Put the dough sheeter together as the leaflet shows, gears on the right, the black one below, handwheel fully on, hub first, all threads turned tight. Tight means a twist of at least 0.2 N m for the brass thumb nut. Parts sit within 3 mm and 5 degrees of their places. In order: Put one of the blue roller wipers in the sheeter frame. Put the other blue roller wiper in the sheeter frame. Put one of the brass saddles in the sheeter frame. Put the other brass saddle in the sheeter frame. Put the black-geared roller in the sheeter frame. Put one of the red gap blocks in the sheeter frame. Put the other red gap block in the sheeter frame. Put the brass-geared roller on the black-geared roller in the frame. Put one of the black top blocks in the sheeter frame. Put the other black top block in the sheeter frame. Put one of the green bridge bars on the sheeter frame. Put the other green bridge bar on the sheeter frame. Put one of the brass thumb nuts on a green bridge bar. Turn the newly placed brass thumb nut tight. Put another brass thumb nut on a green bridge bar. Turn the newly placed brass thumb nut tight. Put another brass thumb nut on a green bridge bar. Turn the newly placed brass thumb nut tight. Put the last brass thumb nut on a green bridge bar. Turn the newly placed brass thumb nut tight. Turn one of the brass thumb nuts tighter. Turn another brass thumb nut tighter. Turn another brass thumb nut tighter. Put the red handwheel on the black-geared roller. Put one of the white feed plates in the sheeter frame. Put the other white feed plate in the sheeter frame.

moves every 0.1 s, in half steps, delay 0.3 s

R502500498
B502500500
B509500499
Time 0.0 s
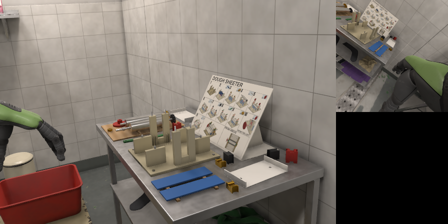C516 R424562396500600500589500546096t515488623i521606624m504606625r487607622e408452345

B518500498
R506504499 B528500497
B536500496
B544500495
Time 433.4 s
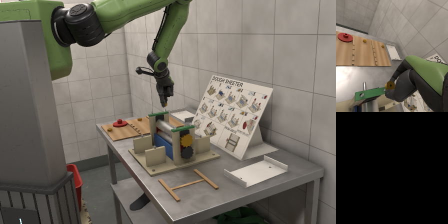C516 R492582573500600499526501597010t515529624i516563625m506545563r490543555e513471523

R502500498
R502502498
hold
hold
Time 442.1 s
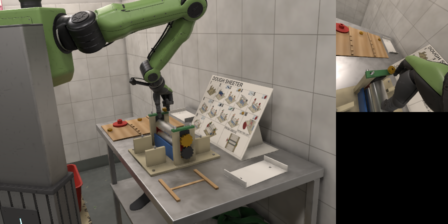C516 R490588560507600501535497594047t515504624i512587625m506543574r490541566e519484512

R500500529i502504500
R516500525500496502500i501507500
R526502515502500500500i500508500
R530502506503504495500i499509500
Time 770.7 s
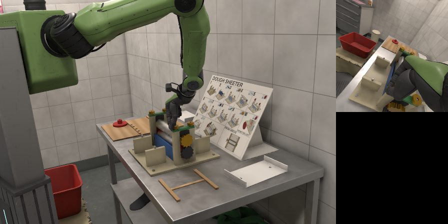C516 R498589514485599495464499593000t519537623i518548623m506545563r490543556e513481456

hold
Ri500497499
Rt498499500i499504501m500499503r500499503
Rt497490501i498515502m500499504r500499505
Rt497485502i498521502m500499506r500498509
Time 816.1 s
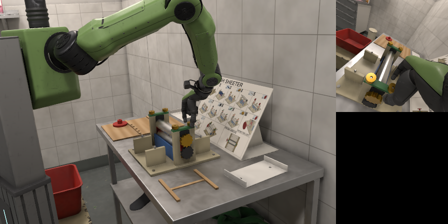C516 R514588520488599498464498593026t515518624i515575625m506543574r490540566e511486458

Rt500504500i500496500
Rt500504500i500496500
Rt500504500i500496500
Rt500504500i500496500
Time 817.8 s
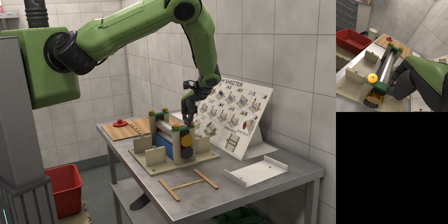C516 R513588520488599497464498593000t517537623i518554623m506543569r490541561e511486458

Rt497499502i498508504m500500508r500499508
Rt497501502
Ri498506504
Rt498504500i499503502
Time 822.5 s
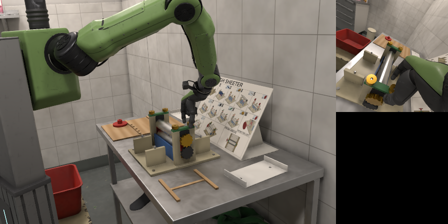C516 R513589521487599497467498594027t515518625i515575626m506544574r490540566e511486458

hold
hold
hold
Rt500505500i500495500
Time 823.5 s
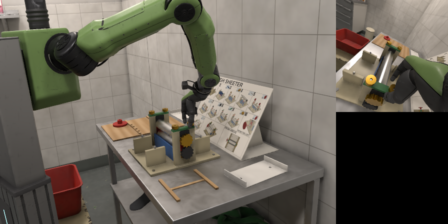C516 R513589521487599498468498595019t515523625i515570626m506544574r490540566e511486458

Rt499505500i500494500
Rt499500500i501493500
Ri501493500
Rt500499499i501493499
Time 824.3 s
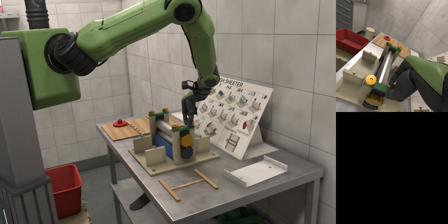C516 R513589521487599498468498595007t515528625i516556626m506544574r490540566e511486458

Rt502526489i504479488m500500497r500500497
Rt501525489i505477487m500500497
R503500497t502528486i506473484m500500497r500500497
Rt497499502i499503503m500500505r500500505
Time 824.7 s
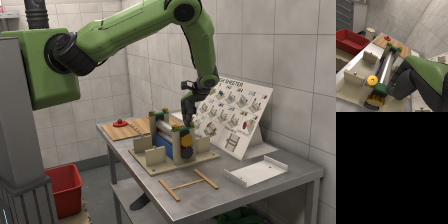C516 R512589521487599498468498595000t518539622i517548623m506544571r490540563e511487458

Rt497500502i499502502
R502500498t497502502i499505501
R502500498t497504501
Rt498510496i502489496r500500499
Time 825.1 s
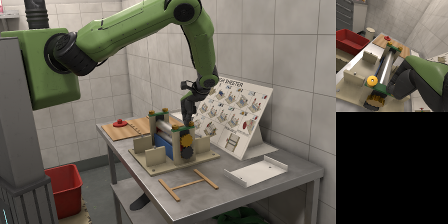C516 R512589521487599498468498595000t518539623i517550625m506543571r490540563e511486458

R502500498t499520492i503481492m500500498r500500497
R500500498500500500500t503543474i509459471m500500497
Rt498514495i501489496m500500497r500500497
Rt499513495m500500497r500500497
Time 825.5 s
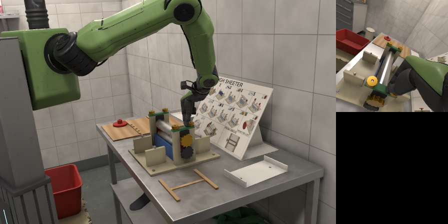C516 R512589521487599498468498595000t518539625i517550625m506544574r490540565e511486458

Rt498509497i501495498r500501498
Rt504543473i510459469m500500497r500501498
Rt504542474i510459470
Rt501526485i505475484m500499500r500500501
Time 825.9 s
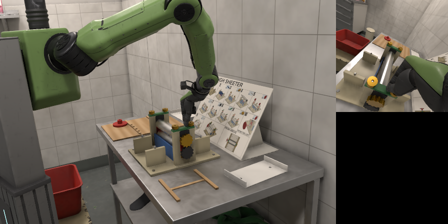C516 R512589521487599498468498595000t518541624i517548625m506544570r490540562e511486458

Rt497496498i500503498m500500504r500499504
Rt496477501i498525502m500500506r500499505
Rt496476501i498526501m500500505r500499504
Rt496475501i498522501m500500502
Rt498488500m500500501r500500501
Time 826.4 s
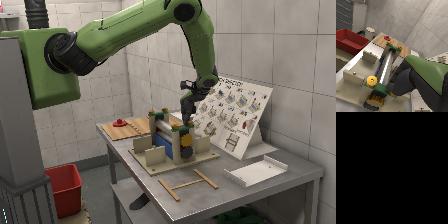C516 R512589521487599498468498595000t519542622i517549623m506543570r490541563e511486458

Rt500497500i500502500
Rt500502500
hold
hold
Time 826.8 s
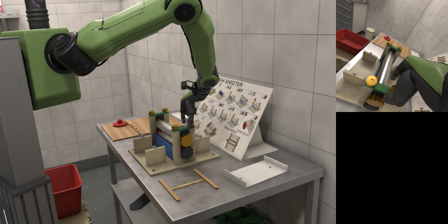C516 R513589521487599498468498595029t515516624i515576625m507543574r490540566e511486458

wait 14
R497498497500494500500
R497496495502490500500
hold
R497498495502492500500
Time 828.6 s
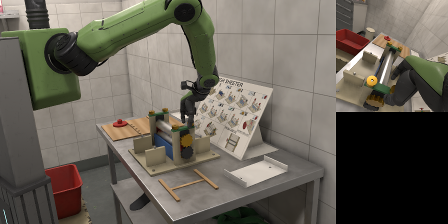C516 R512589521487599498468498595026t515518624i515575625m507543574r490540566e511486458

R497498495500492500500
R497498495500494500500
R497498495500492500500
R497498495502492500500
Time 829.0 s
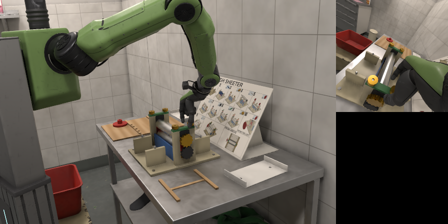C516 R512588521487599498462497592026t515518624i515575625m507543574r490540566e511486458

R499498494502494500500
R499498494500492500500
R497498495500492500500
hold
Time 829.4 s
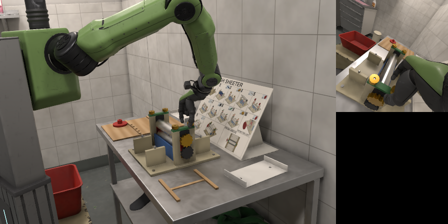C516 R512588520487599498456497590026t515518624i515575625m507543574r490540566e511486459

hold
hold
hold
R502500500503492493500t500503500i500496500
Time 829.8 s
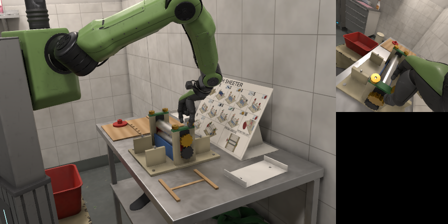C516 R512588519487599497453496588026t515518624i515575625m507543574r490540566e511486460

R504502499506484489500t500504500i500495499
R504502501507480486500t501516498i501484497m500500498r500500498
R504502501507480486500t500501500i500498500m499500500r500500501
R504502501507482486500t501511498i501489498m500500499r500500499
R506502501507482486500t499494501i499507501m500500501r500500501
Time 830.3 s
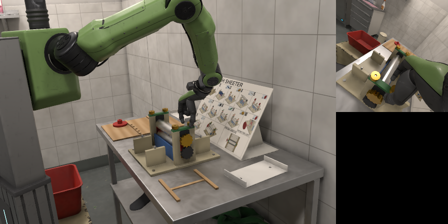C516 R513588520493600499446497584021t515521624i515571625m507543574r490540566e511485460

R506500501507482486500t499495501i499506501
R504500501506482489500t498493501
R502500500503488493500t500497501
Rt500499500
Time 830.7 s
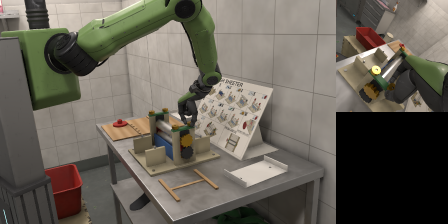C516 R515589521505600505433499574017t516524624i515568625m506543574r490540566e511484462

Rt500501500
hold
hold
hold
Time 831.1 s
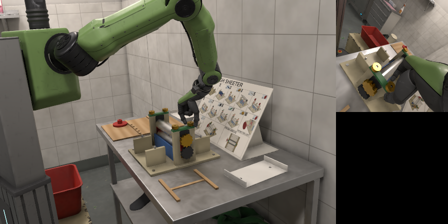C516 R516589521507600507429501571021t515521625i515571625m506543574r490540566e511484463

Rt500509500i500492500
Rt500512500i501488500
Rt500507500i501493500
Rt500509497i501493497m500500499r500500499
Rt502521492i503481492m500500497r500500497
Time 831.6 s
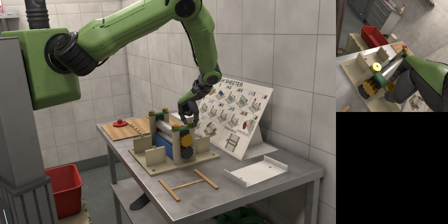C516 R516589521507600507429500571012t515527625i515565626m506543574r490540566e511484463

Rt504533485i506469485
R498498498t504534485i506469485m500500497r500500497
Rt503534485i506468485m500500497r500500497
Rm500500497
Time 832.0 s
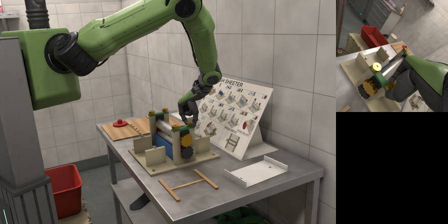C516 R516589521507600507429500571009t516530624i515563625m506544572r490540564e511484463

Rm500500497r500500497
Rm500500497
R496498499500504500500t502534485m500500497r500501497
R494496501497514505500
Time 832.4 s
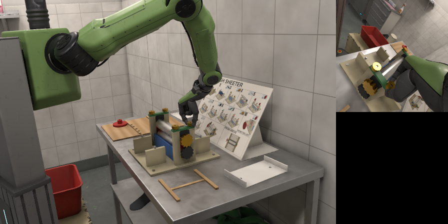C516 R516589521507600507429500571009t517530624i516563625m507544568r490540560e511484463

R494496501495520507500m500500497r500501498
R496496501495520507500
R496496501495520507500
R496496501495522507500m500501499r500501499
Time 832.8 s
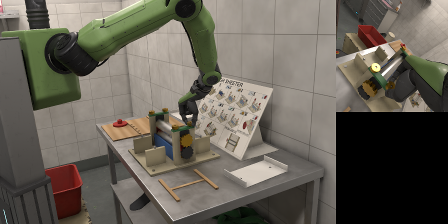C516 R516589521505600504436500577009t515530624i516563625m507544565r490541557e511484462

R496496501496522509500
R496496501496522509500
R498496500496520509500t508535484r500501500
R498496500496520509500
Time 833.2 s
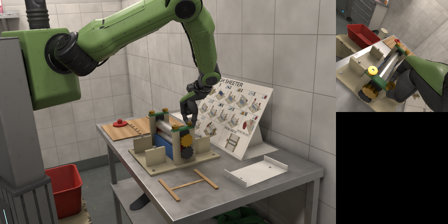C516 R516589521500600501447500585009t513530624i516562625m507544563r490542556e511485461

R498496502496522509500
R498496502496522509500t511535484
R500496500498522509500
R500496500498522509500t513535484
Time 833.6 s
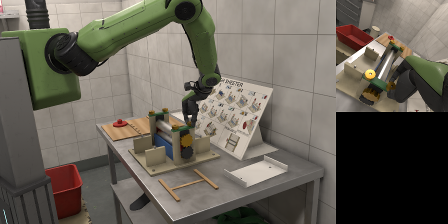C516 R516589521493600498461499592009t510530624i517562625m507545563r490543556e511485459

R500496500497516507500
R498496500498508502500t515535485i504471486
Rt516535484
R498496500
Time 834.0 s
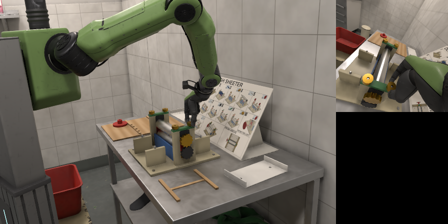C516 R516589521486599497476499597008t508530623i517561624m507545563r490543556e511487458

Rt517535484
hold
Rt518536483i504472486
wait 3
Rt511521494i502483494
Rt501502500i500498500
Rt500499500i500501500
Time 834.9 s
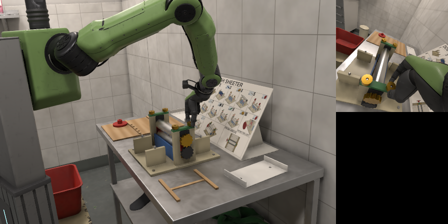C516 R516589521485599497477500597009t510529624i518561625m507545563r490543556e511487458

Rt500498500i499503500
Rt501498500i500504500
Rt503493499i500507500m500499502r500499502
Rt505494500i499505500m500499506r500499505
Rt505496500i498504500m500498507r500499505
Rt503500501m500499507r500499506
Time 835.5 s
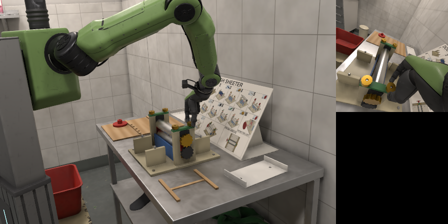C516 R516589522485599497478500597015t509525624i517565625m507545563r490543556e511486457

Rt502501500i499502500m500500506r500499505
Rt501502500r500499504
Rt501501500r500499502
hold
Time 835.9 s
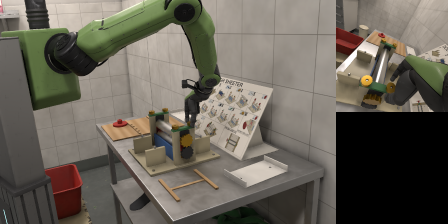C516 R516589522485599497478500597021t514521624i515570625m507542571r490541563e511486457

hold
hold
R499500496
hold
R501500496502500500500
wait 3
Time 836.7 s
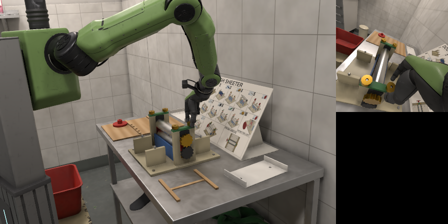C516 R516589522485599497478500597020t515522624i515571625m507543574r490540566e511487457

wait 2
Rt500504500i500496500
R500500498
Rt500504500
Rt500504500i500496500
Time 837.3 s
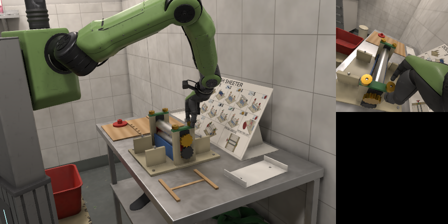C516 R516589521486599498478499597020t515522624i515571625m507543574r490540566e511487457

Rt500504500
Rt500499500i500496500
Ri500496500
Ri500498500
